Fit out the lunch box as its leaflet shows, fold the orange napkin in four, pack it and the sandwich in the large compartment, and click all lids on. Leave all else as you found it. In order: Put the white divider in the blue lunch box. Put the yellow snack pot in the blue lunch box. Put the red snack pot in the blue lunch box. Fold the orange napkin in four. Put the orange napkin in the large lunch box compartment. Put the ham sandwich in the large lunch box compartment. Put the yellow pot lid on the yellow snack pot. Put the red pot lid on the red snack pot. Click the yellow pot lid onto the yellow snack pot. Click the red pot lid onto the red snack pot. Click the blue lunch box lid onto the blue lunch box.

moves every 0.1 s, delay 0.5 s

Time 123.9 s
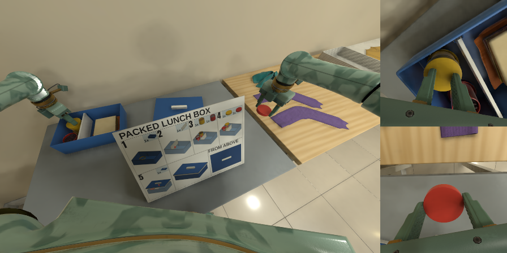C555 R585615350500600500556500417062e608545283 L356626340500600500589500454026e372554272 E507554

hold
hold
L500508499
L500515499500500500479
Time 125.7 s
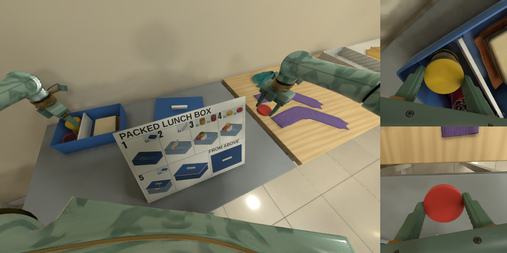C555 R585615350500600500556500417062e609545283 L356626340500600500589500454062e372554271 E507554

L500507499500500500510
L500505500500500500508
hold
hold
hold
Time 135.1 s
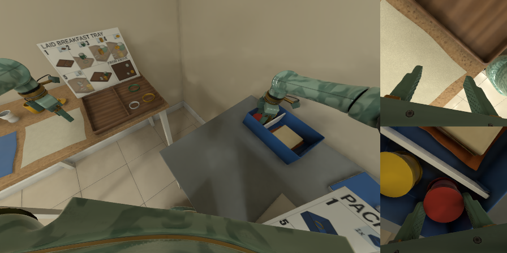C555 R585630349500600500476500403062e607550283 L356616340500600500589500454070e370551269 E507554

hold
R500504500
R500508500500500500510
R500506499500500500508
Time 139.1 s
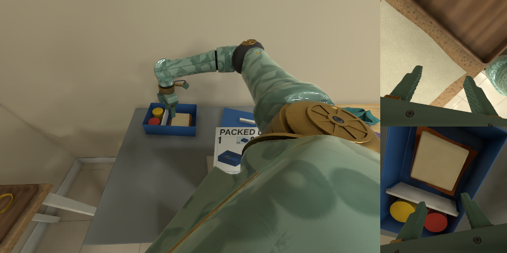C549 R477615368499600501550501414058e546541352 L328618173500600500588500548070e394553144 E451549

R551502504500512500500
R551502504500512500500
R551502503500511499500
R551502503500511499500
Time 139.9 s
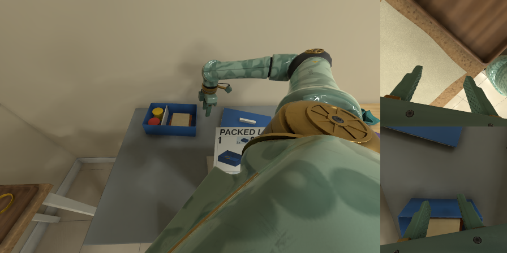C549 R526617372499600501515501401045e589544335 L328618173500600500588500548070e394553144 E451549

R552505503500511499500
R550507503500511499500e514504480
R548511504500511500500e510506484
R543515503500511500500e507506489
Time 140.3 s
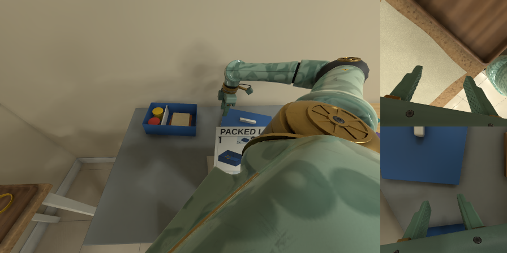C549 R548618374499600500497500400045e601545323 L328618173500600500588500548070e394553144 E451549

R531519502500508499500
R518520501501504499500
R508512501
R502503500500501500500
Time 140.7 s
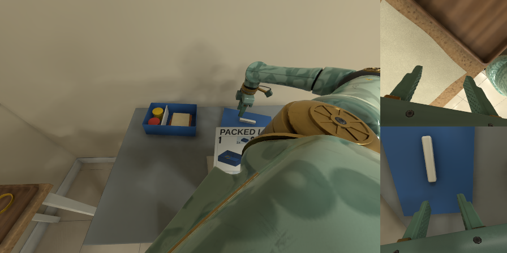C549 R568620376500600500482500402045e606547316 L328618173500600500588500548070e394553144 E451549

hold
hold
hold
hold
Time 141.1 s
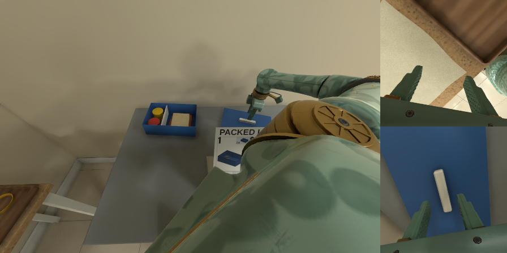C549 R582628377500600500471500404045e608549313 L328618173500600500588500548070e394553144 E451549

R499499500
R499500500
hold
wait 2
R500510500
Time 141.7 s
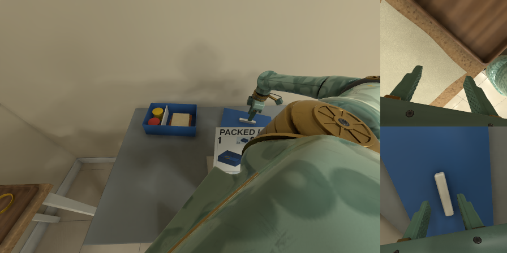C549 R583629377500600500470500405045e608549313 L328618173500600500588500548070e394553144 E451549

R499521500500499500500
R499523500
R500520499
R500510499
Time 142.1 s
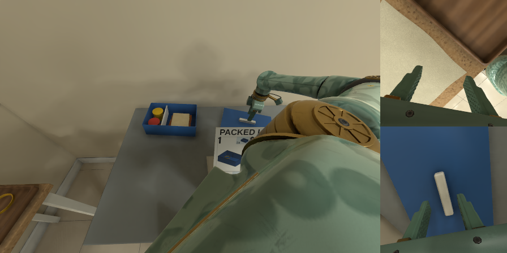C549 R583629377500600500470500405045e608549313 L328618173500600500588500548070e394553144 E451549

hold
R500500500
R500500500500500500460
R500500500500500500460
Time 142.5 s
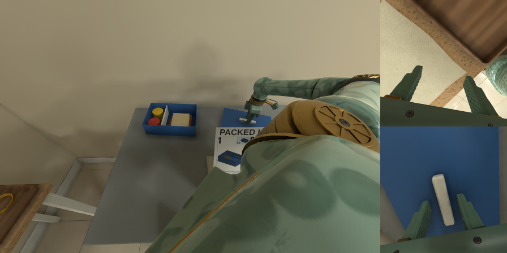C549 R582637377500600500471500404045e606549316 L328618173500600500588500548070e394553144 E451549

R500500500500500500460
R500499500500500500482
hold
hold
R500482500e505501493
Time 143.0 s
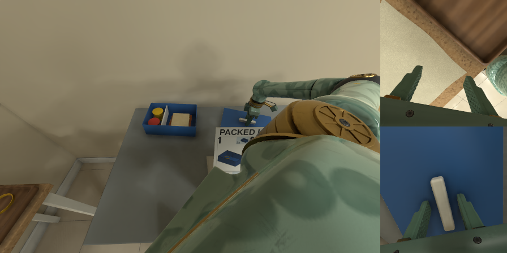C549 R582639377500600500471500404045e605549317 L328618173500600500588500548070e394553144 E451549

R498464500e509499488
R489456499500499500500e506494490 Le500501500
R478454499500498500500e502492497
R465462500500497500500e496492507 Le500498500
R455474500500497500500e491493515
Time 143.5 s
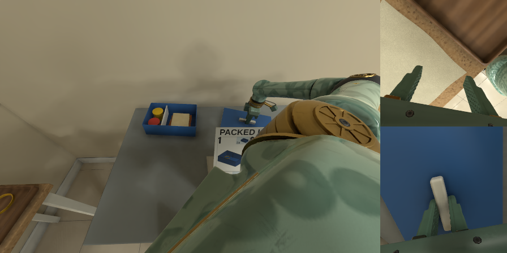C549 R582639377500600500471500404017e605549317 L328618173500600500588500548070e394553144 E451549

R448485500499497500500e486496521
R445491501499496500500
R446496500500496500500
R446498500501497501500
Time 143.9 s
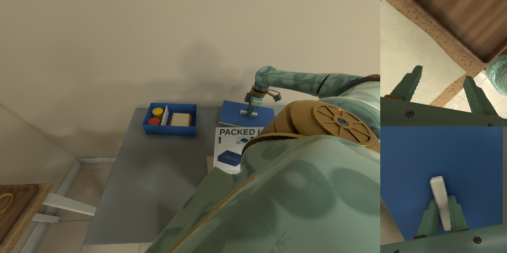C549 R577622377500600501472501404017e608548313 L328619173500600500588500548070e394554144 E451549

R445498500500496501500
R445498500500496500500
R445498500500497500500
R446498500500497501500
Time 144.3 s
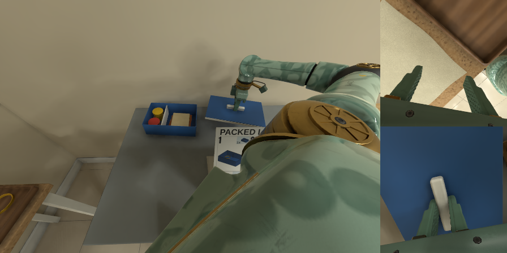C549 R555614377501600500477500403017e601545323 L328618173500600500588500548070e394553144 E451549

R446498500500496501500
R447498500501496501500e458495521
R446497500501497500500
R446497500500497500500
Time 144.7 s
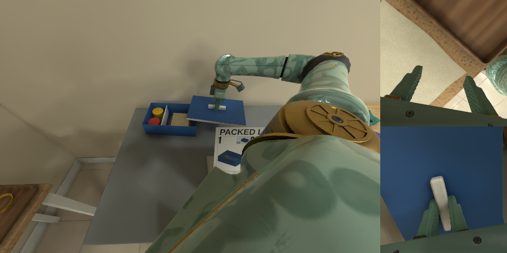C549 R531613376501600500482500402017e588543335 L328618173500600500588500548070e394553144 E451549

R447498500500496501500
R450498500501496501500
R458498500
R469498500500498500500
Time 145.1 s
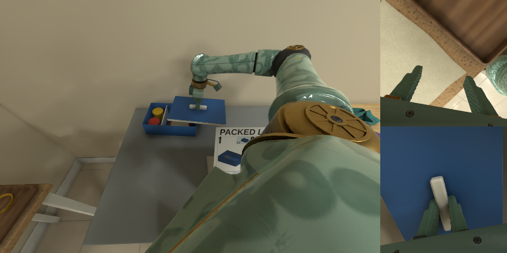C549 R503613376500600500488500401017e565541348 L328618173500600500588500548070e394553144 E451549

R484498500
R496499500
hold
hold
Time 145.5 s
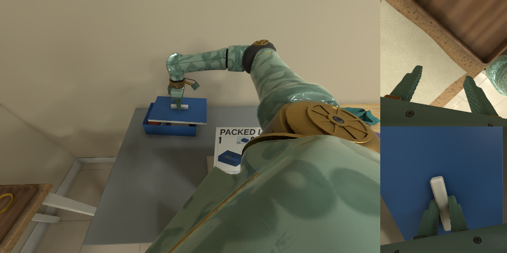C549 R482613376500600500493500400017e549541351 L328618173500600500588500548070e394553144 E451549

hold
hold
hold
R502499500
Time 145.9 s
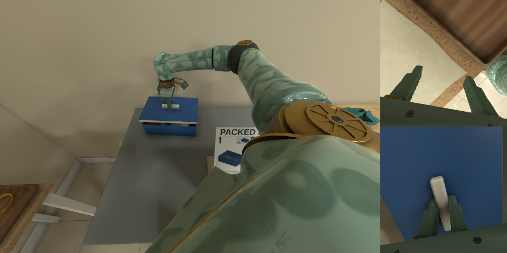C549 R473613376500600500495500400017e540542352 L328618173500600500588500548070e394553144 E451549

hold
hold
hold
R499504498
R499509497501500501500
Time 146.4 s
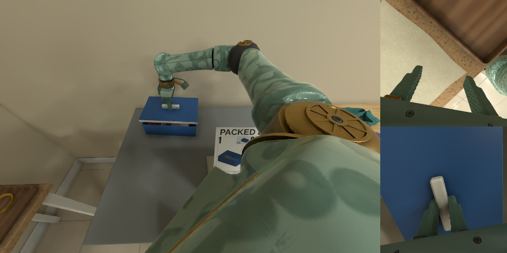C549 R474613376500600500495500400017e540542352 L328618173500600500588500548070e394553144 E451549

R499511498
R500510500
R500510500
R500509500
R500509500
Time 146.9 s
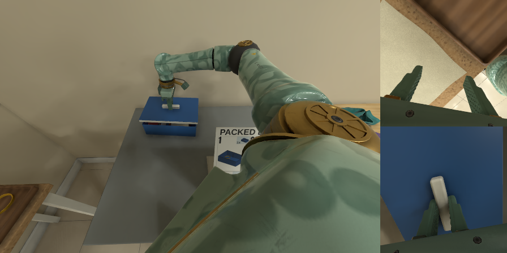C549 R474614376500600500495500400017e540542352 L328618173500600500588500548070e394553144 E451549

R501510499
hold
R501504499
hold
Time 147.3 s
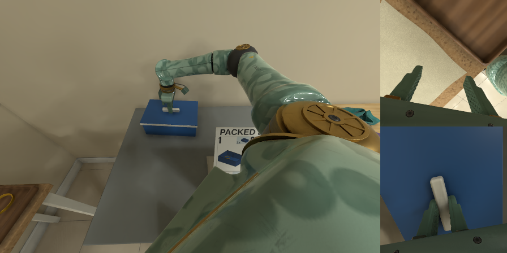C549 R473620375500600501495500400017e540545352 L328618173500600500588500548070e394553144 E451549

hold
R501506499
R501510499
R501514499
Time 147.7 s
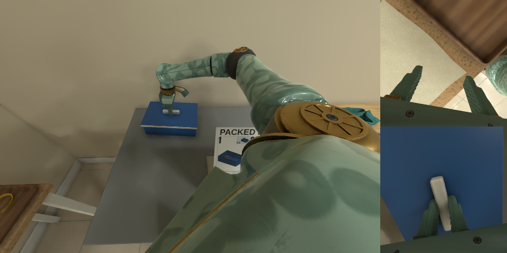C549 R473622375499600499495499400018e539546351 L328618173500600500588500548070e394553144 E451549

R501518499
R501518499
R501518498
hold
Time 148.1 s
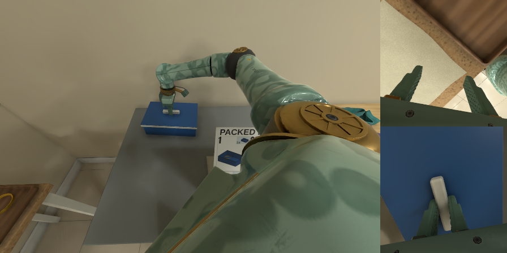C549 R473622376499600500495500400018e539546352 L328618173500600500588500548070e394553144 E451549

hold
R501510498
R501502498
R501495498e501494501
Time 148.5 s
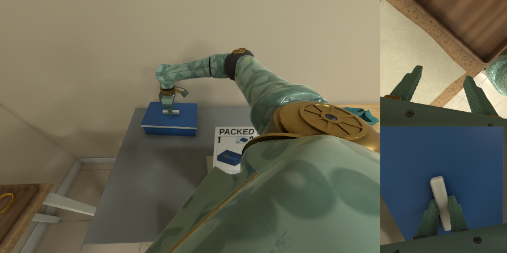C549 R473623376499600500495500400018e538547352 L328618173500600500588500548070e393553145 E451549

R501490498
R500489498
R500493499
hold
hold
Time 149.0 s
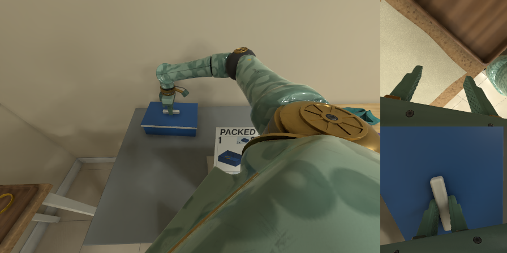C549 R474622375499600500494500400018e540545351 L328618172500600500588500548070e394553143 E451549

hold
R500501499
R500506499500500500527
R500504500
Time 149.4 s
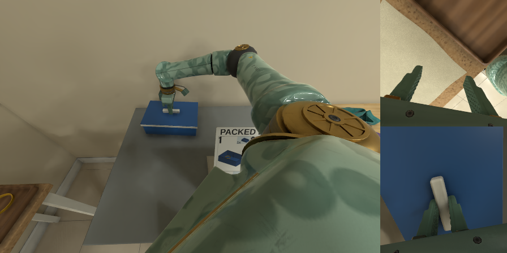C549 R474620375500600500495500400017e540544352 L328618173500600500588500548070e394553144 E451549

hold
hold
hold
R501501500
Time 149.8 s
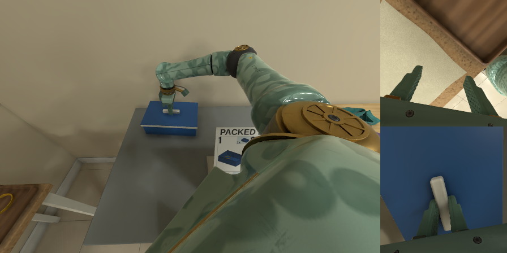C549 R474621375500600500495500400017e540545352 L328618173500600500588500548070e394553144 E451549

hold
hold
R501487499
R501472498
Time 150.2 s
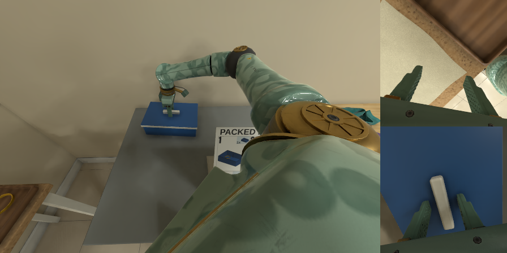C549 R473622375500600500495500400044e539545352 L328618173500600500588500548070e394553144 E451549

R504462494
R509460488
R514464480
R517472475
R516480477
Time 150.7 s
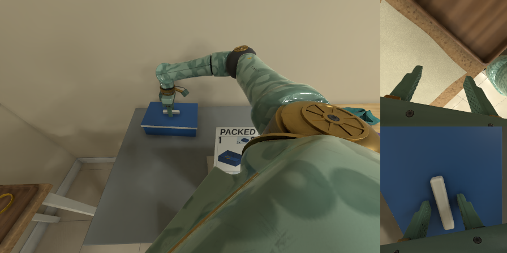C549 R474620375500600500495500400044e540544352 L328618173500600500588500548070e394553144 E451549

R512487483
R506494491
R502499497499500500500
hold
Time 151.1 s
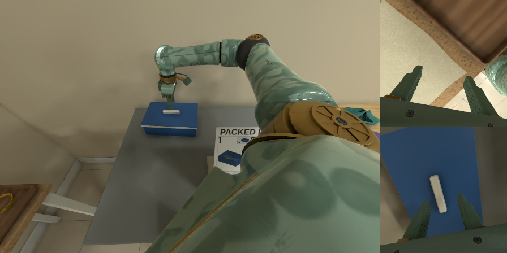C549 R477603370500600501495501400044e547538351 L328618173500600500588500548070e394553144 E451549

hold
hold
hold
hold
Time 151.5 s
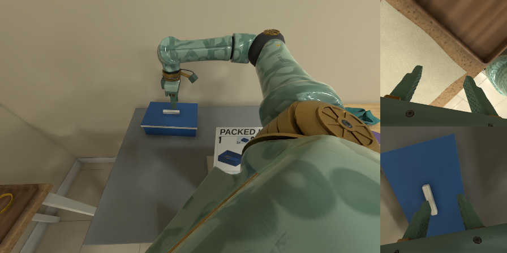C549 R482597363500600501495501400044e554535350 L328618173500600500588500548070e394553144 E451549

hold
hold
hold
hold
